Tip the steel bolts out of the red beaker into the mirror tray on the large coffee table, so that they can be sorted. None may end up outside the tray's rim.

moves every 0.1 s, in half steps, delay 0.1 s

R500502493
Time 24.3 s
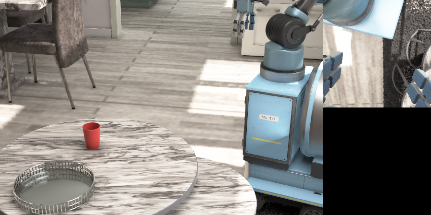C525 R586656773498600500455499410120

R484506492501498498500
R473510483502496501500
R456518472501494506500
R436524462501490510500
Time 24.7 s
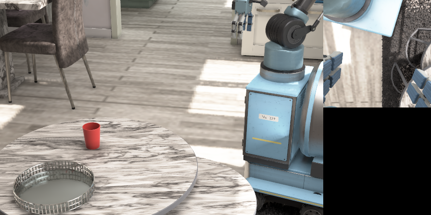C525 R582657772497600501457499410120

R419528453500488512500
R410530448500486512500
R405532444500484514500
R405534444500484514500
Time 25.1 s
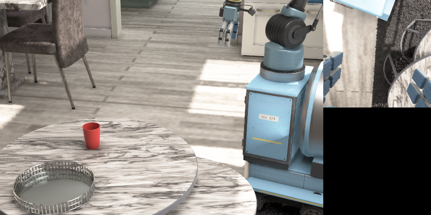C525 R564663762488599500467496406120

R406534447500484514500
R406534447500486514500
R406534447500486514500
R404534446500484514500
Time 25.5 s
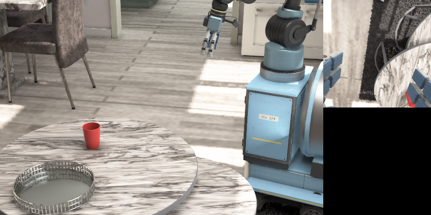C525 R543670751477597499478493403120

R406534447500484514500
R406536447500484514500
R406536447499484513500
R406536447499486513500
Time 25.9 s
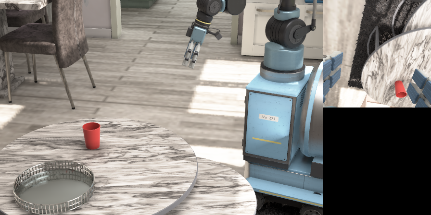C525 R522678740467594495491492401120

R407538448500486514500
R407538448500484514500
R407538448500484514500
R407538448500484514500
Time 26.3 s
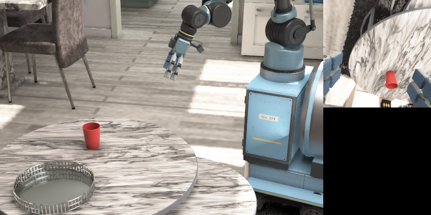C525 R502686729459591491504492400120

R408540446500484514500
R407540448500486514500
R409542449499486516500
R409544449498484515500
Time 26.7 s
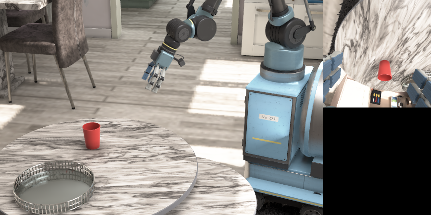C525 R481694718450586487516494401120

R411544450499484513500
R411546450500484514500
R411548450500484514500
R412552451500484514500
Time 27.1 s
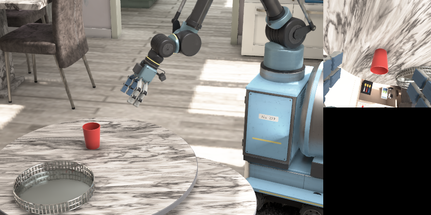C525 R462704708444580480528496404120

R419552456500486514500
R429550462500488512500
R447542471499490509500
R465532480500492507500
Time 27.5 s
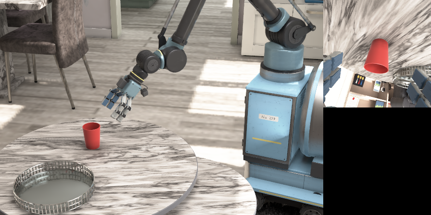C525 R445715699439575474538499408120

R481518488500496504500
hold
R499502497
hold
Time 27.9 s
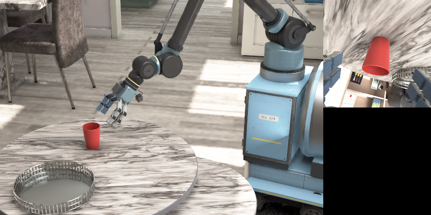C525 R441718698438573472541500409120

hold
hold
hold
R502504497
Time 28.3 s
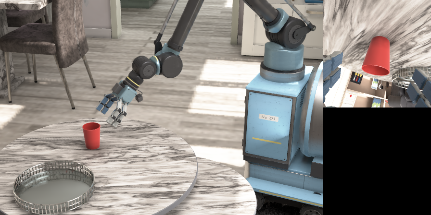C525 R441718698438573472540500409120

hold
R499504497
hold
hold
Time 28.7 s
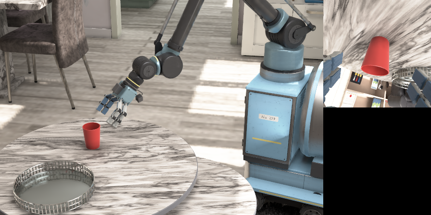C525 R441719697438573472540500409120

R495516497
R485534493499500502494
R471550486498500506500
R460558481496500510483
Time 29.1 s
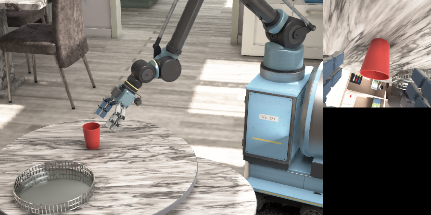C525 R439723696437572472540500409113

R456558479497498508500
R456550479498498506492
R466536483498500503500
R476526489
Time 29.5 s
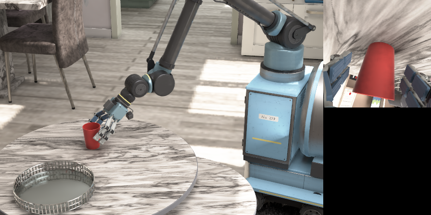C525 R430734692433568470541500409098

R487514494
hold
hold
R501502498502500501465
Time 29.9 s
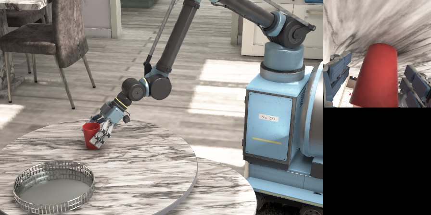C525 R427736691433568470541500409098

hold
R501502498500500500500
hold
hold
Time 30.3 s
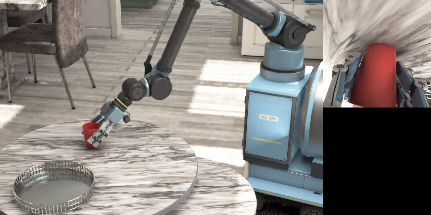C525 R427736691433567470541500409064

hold
R501502498
R501488498
R501468498
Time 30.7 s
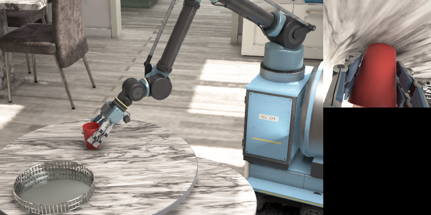C525 R427736691433567470541500409063

R501444498
R498428499
R500434500
R501450498
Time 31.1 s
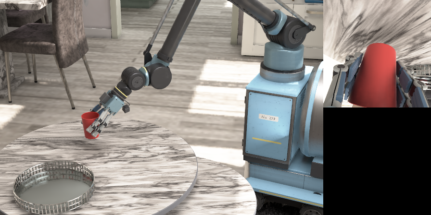C525 R427723691433568470541500409063

R499474497
hold
hold
hold
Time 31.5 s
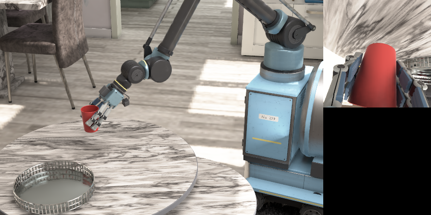C525 R427718691433568470541500409063

R501502498
hold
R499502497495502497500
R499504494489506491500
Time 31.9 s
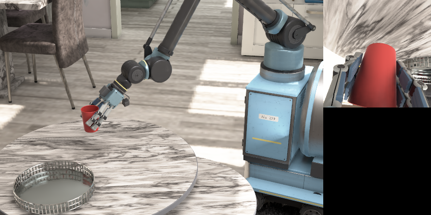C525 R427717691433567470541500409063

R499504487483510487500
R496502476477512483500
R491502466475514479500
R488502455473516478500
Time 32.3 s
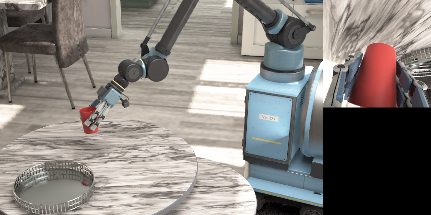C525 R427718688438570465533482407063

R487502442473516478500
R485502434473514478500
R483502425473514478500
R482502420473514478500
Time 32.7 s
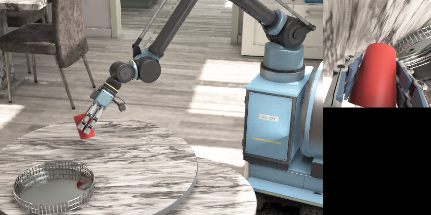C525 R423718675445572457517459410063

R479502413472516480500
R478504408472516480500
R479502403472514480500
R479502403473514478500
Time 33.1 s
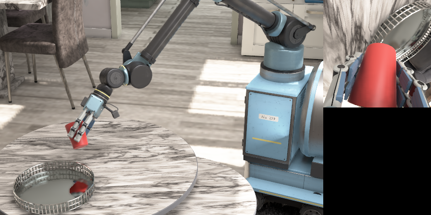C525 R419718656451570449498441420063

R479504403473514478500
R479504403472516480500
R477504405472516480500
R478504408472514480500
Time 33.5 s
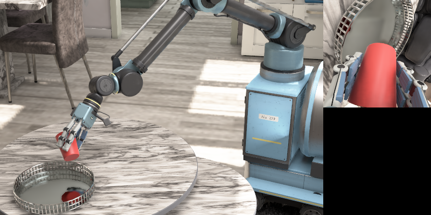C525 R414718635455567441479428434063

R477506414472514480500
R479506421472516480500
R482506427472516480500
R484504433472516480500
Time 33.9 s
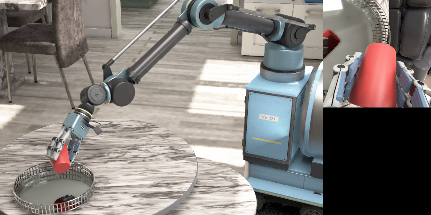C525 R410718617458561433460421453063

R486504444472516480500
R488504455471516482500
R493504467471516482500
R498504477471516479500
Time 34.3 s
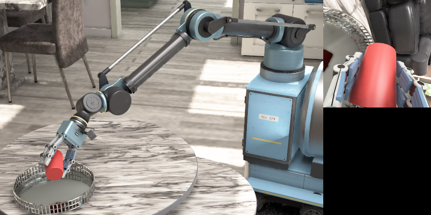C525 R408718606458552426443421476063

R502502485473514478500
R504502490473514478500
R504504490472514480500
R503506492472516480500
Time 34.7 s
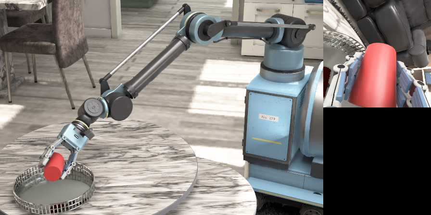C525 R408718603457543420430429499063

R505506492473516478500
R505506492473514478500
R504508490475514479500
R504510493475516479500
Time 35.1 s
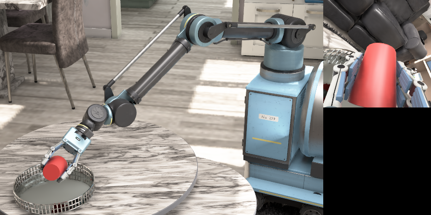C525 R410719601454533418420443521063

R504508493473516478500
R503506492473514478500
R502506494473514478500
R502504497472516480500
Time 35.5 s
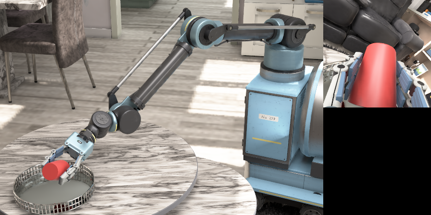C525 R411719600449524417416463540063

R501504498475516479500
R499502497475516479500
R498502496475514479500
R499504497477512483500
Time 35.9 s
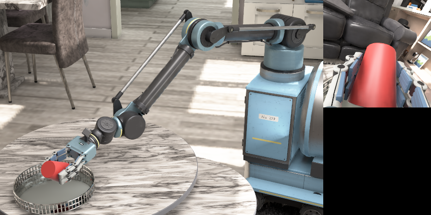C525 R411719600442516420418486556063

R498504499484510488500
R498502499491506492500
R498502499496504495500
hold
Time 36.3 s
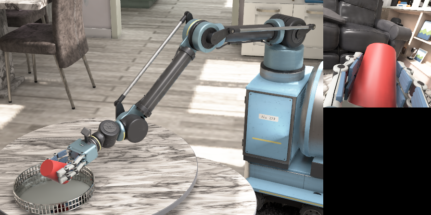C525 R411719600439512422421500562063

R499504497500500500500
hold
hold
hold
hold
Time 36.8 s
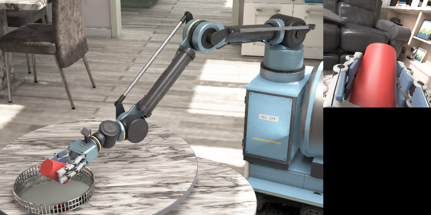C525 R411719600439512422421500562063

hold
R498504496
hold
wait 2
R474444467
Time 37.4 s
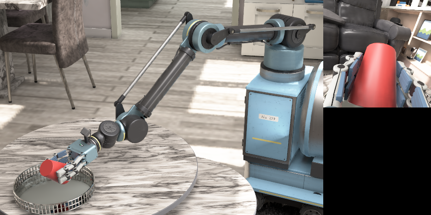C525 R410719600439512422421500562063

R459402445
R492480486
R525570532
R505520508
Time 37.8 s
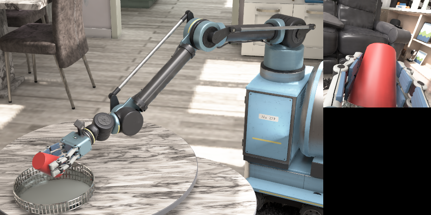C525 R407712597439513422421500562063

R473438464
R495488490
R525570532
R505520508
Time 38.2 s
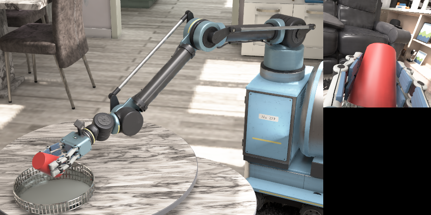C525 R408712597439513422421500562063

R473438464
R496488488
R529582537
R527582539
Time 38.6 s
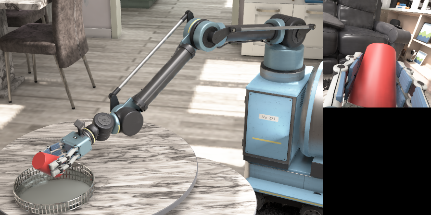C525 R408712596439513422421500562063

R510534514
hold
hold
R475444468
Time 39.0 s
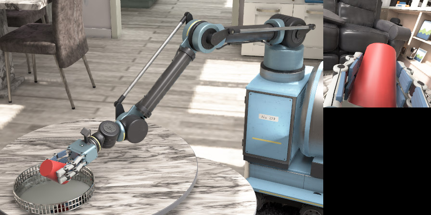C525 R410719600439512422421500562063

R459402445
R492480486
R526570533
R505520508
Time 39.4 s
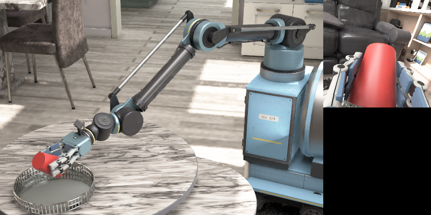C525 R408712597439513422421500562063

R473438464
R493488488
R525570532
R505522508
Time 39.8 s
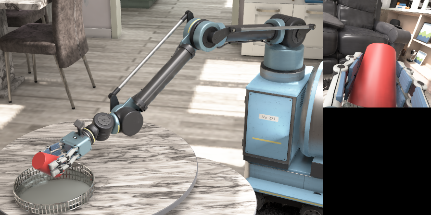C525 R407712596439513422421500562063

R473440464
R496488488
R526570533
R505520508
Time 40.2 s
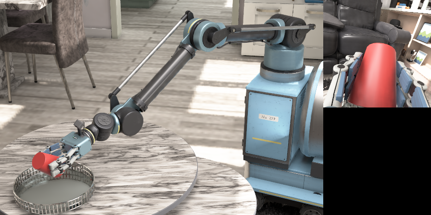C525 R408712596439512422421500562063

R473440464
R495490490
R529582537
R529580540
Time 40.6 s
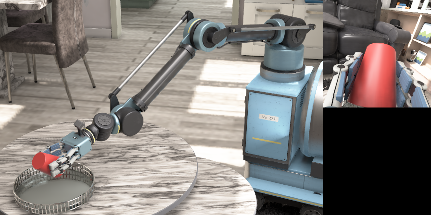C525 R408713597439512422421500562063

R512534515
hold
hold
R475442465
